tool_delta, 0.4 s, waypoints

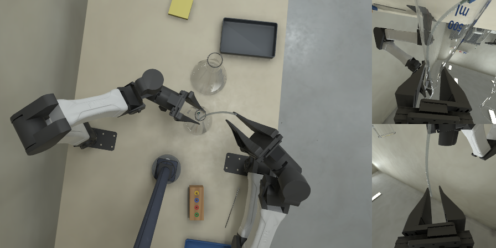R 119 667 59, -70 -26 66, -69 2 -72, 24. L 45 848 83, 89 13 -44, 45 -1 89, 39. Camera 984, 0 100 7, 100 0 0

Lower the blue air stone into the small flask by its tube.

R501499499500501499516 L500500500500500500498
